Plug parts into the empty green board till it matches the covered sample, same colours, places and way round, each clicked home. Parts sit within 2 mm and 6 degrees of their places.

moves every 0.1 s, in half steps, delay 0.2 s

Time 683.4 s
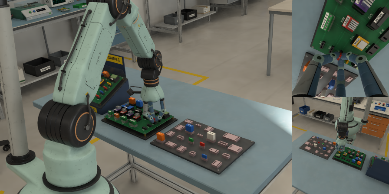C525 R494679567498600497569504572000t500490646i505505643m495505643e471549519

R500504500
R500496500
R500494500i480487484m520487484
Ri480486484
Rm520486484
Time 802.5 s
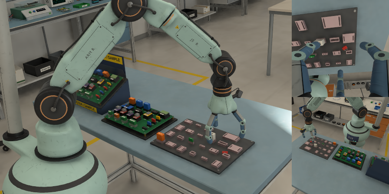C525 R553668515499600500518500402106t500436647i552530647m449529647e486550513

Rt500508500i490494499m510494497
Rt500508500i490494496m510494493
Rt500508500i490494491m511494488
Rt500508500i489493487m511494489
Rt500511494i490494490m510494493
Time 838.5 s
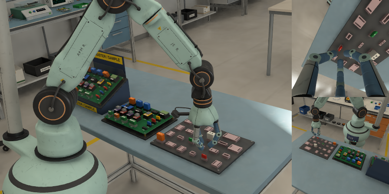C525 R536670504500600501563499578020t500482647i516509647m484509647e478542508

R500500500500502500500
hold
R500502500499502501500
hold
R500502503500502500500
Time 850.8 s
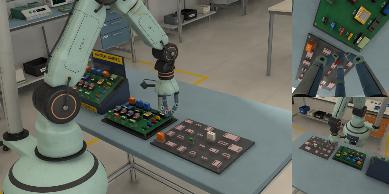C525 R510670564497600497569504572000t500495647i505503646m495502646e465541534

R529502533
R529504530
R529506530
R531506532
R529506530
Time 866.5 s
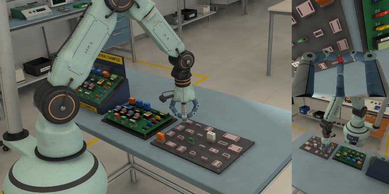C525 R523676556500600501491499600017t500483632i513507632m485509632e474546532

R486500454499416499500
R486500454500416500500
R486500457500422500500
R487502461499430499500
R489512471497446500500
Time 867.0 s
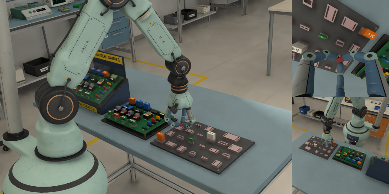C525 R519676544500600501424499565017t500483632i513507632m485509632e472542526

R494520480499464501500
R498522490500482500500
R498520496
hold
hold
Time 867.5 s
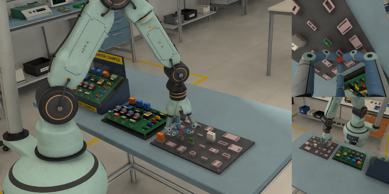C525 R518681539499600501408499540017t500483632i513507632m485509632e475544525

R500500500
R500502500500498500500
hold
R500500500500500500500
hold
hold
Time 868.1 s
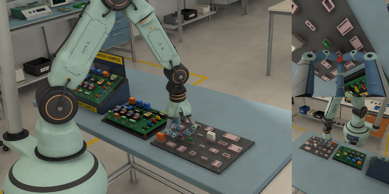C525 R518681539500600501408499540017t500483632i513507632m485509632e475544526

R501502501500492500500
R501504501500486500500
R501506501500488500500
R501510501500492500500
R500510500
R500510500
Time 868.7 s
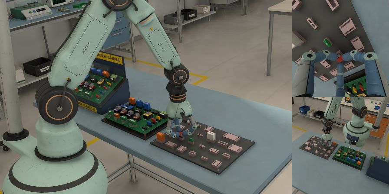C525 R518682539499600501405499532017t500483632i513507632m485509632e476545526

hold
R500504500
hold
hold
hold
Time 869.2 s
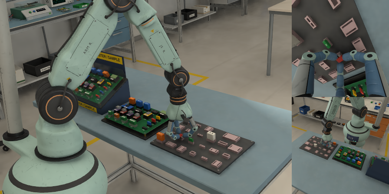C525 R518684539499600501405499531017t500483632i513507632m485509632e477546526

Rm504498498
Rt500499500i501501500m501500499
Rt500496500i505503501m497502500
Rt500495500i506504501m496502500
Rm496502501
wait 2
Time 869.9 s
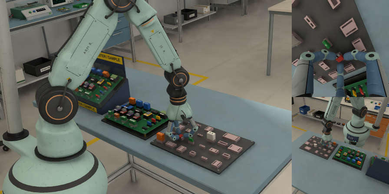C525 R518684539499600501405499531025t500479632i518510632m482510632e477546526

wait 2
R501498501500498500500
R501494501
R500488500
R499480499
R500468500
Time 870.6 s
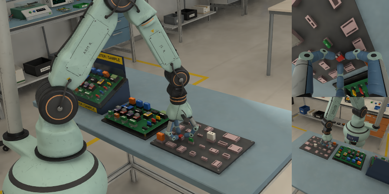C525 R518683539499600501405499531028t500478632i519511633m481511633e476545526

R500462500
R500458500
R500468500
R500486500
hold
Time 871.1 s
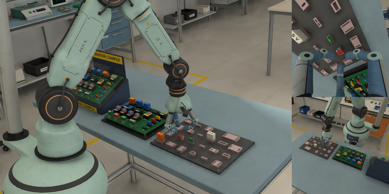C525 R518674539500600501405500530028t500478632i519511633m481511633e470540524

hold
hold
hold
Rt500502502i498499501m502499501
hold
Rt500505499
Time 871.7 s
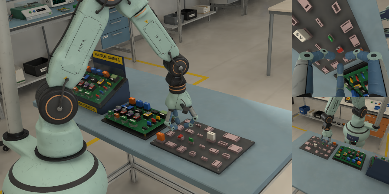C525 R518673539499600501405499531028t500478633i519511633m481511633e470540524

Rt500505498i498499500m502499500
Rt500505498
Rt500505498i498499501m502499501
Rt500505498
Rt500505498i498499501m502499501
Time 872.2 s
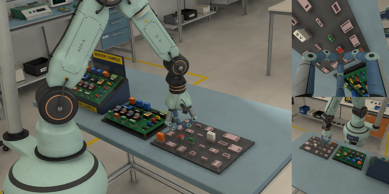C525 R518673539499600501405499531019t500485631i516509634m484509634e470540524

Rt500505498
Rt500505498m502499501
Rt500505498i498499501
Rt500505497m502499500
R500498500t500507496i498499501m503499501
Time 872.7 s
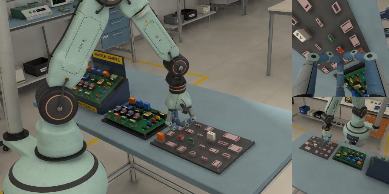C525 R518673539499600501405499531010t500493628i514508635m486508635e470540524

R500494500500502500500t500506496m502499501
R500490500499506499500t500506496i499499501
R499492501498520496500t500506495i500500501m499500501
R499496501497534494500t500506495i500500501m499500501
R496500502495552490500t500506495i501500502m499501502
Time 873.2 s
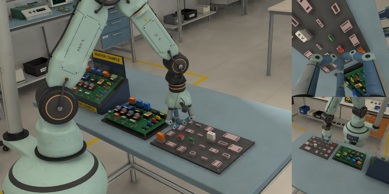C525 R518672539501600500407501537005t500503622i512507637m488507636e468539523

R496500502495564487500t500506495
R496500504497574483500t500505495i501501502m499501502
R496500504498576482500t500505495i501501502
R496500504499576480500t500505496i501501502m499501502
R496500504501578479500t500505496i502501502m499501502
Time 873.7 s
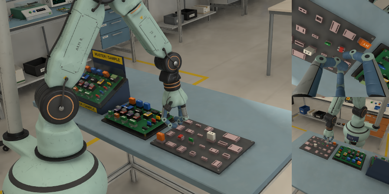C525 R517672540512599492445513583013t500512614i514508639m486508639e465538525

R496500504505578477500t500504496m498501502
R497500503506576476500t500504496i502501502
R496500502508576474500t500504496m498501502
R494502503510576474500t500504497
R496500504513574471500t500504497i502501501
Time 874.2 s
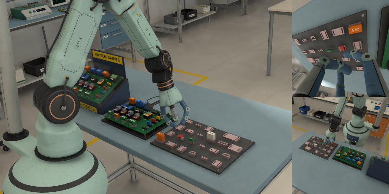C525 R517672540524595483516514598022t500519607i517509642m484510642e462537529

R497500503515572470500t500504498i502501502m498501502
R496500502516572468500t500504498
R494502503517572467500t500504499
R496502504522570465500t500504498i501501501m498501501
R496502504523568464500i502501501m498501501
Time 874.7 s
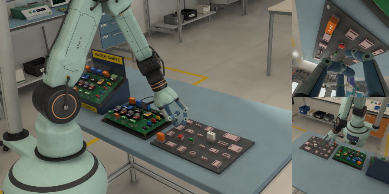C525 R516672541536589474575489566030t500526604i519511644m481511645e461538533

R496500502526568464500
R496500504526566464500i501501501m499501501
R496502504527564462500t500500499i501501501
R496504502528562461500m499500501
R496512502528558461500
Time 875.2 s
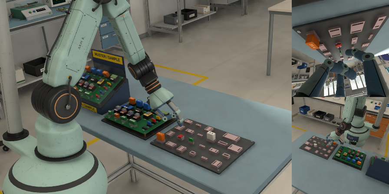C525 R515672541548581467587451506035t500528602i521512646m479512646e461541538

R497522503527550465500t500500501
R497534503522538474500
R499542501515524481500
R499536501507512490500
R500524500t500500499
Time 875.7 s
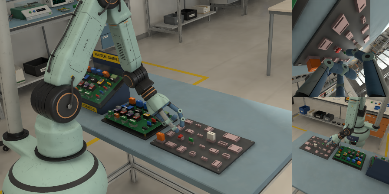C525 R515678542555574462563433462036t500528603i521512646m479512647e465548548

hold
R499502499
hold
hold
Rt500500501
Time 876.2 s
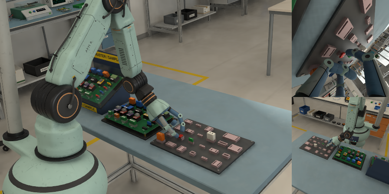C525 R515681542556574462562432460036t500528602i521512646m479512647e466551550

hold
Rt500500499
Rt500500499
hold
R504500498500504500500t500500501
R507502496500506500500
R508502494500506500500
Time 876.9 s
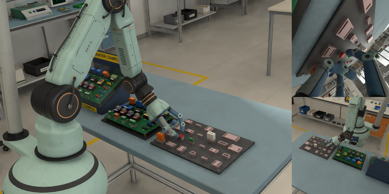C525 R515681541555574461561432459036t500528602i521512646m479512647e466551550

R507504496
R503506497501504499500t500500499
R501510499
R500510500
R500510500t500500501
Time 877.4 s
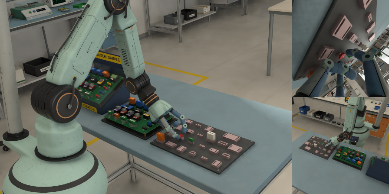C525 R516683540554573459559432456036t500528602i521512646m479512647e468552550

R500506500
R500504500
hold
Rt500500499
hold
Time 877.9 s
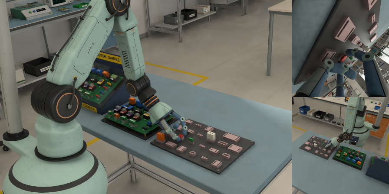C525 R516685540554573459559432456036t500528602i521512646m479512647e469554551

hold
Rt500500501
Rt500500501
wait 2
Rt500500499i498498501m503499501
hold
Ri497499501
Rt500500501i497499501m502498501
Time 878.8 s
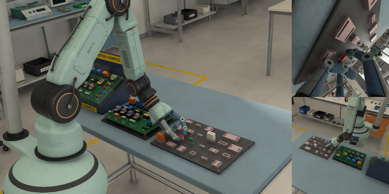C525 R516685540554573459559432456034t500529602i520511647m480512647e469554551

Rt500500501m502498501
Ri497498500m503498500
Ri496498499m504498499
Rt500500499i496498499m505498498
Ri496498499m505498498
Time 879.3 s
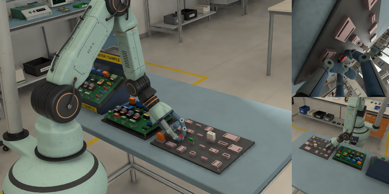C525 R516685540554573459559432456028t500528603i516510648m483509648e469554551

Ri496498499
Rt500500501
Ri495498499
hold
R500498500i494498498
R500496500
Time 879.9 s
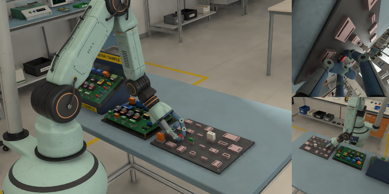C525 R516684540554573459559432456027t500529603i516508648m484508648e469554551

R500492500
R500488500
R500482500
R500480500
R500480500
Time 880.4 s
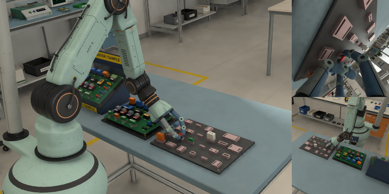C525 R516682540554574459559432456027t500529603i515508648m484508648e467551549

R500486500
R500492500
hold
hold
hold
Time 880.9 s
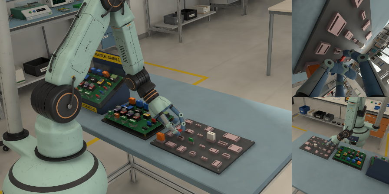C525 R516679540554573459559432456027t500529603i515508648m484508648e466549548

hold
R500492500
R500482500
R499468499499498501500
R497458500496498504500
R494462503493496510500
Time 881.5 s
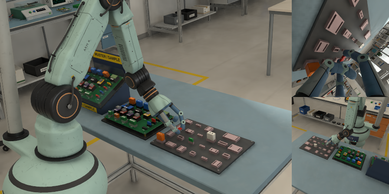C525 R516675540554574459560432457026t500529603i515508648m484508648e463546545

R490474507491492519500
R483486512487488529500
R478494512484484537500
R475498515483480544500
R472500515482476549500
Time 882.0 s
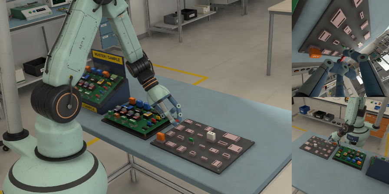C525 R512669542542579456576443470026t500529603i515508648m484508648e459541540

R471502517483476550500
R471502517485474551500
R472500515488474551500
R472500515490474551500
R471500517492474553500
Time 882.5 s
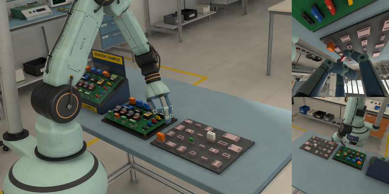C525 R503669547514586451598481496026t500529603i515508648m484508648e461543542

R472502515495476553500
R472502515497476552500
R472502515499474554500
R471502517500474552500
R471502517502476554500
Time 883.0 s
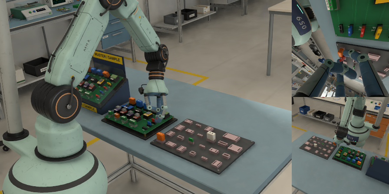C525 R495669551484584447593530520026t500529603i515508648m484508648e467548546

R472502515505478554500
R474502514507478551500
R476502514507482545500
R481504512507486537500
R486514506505490527500
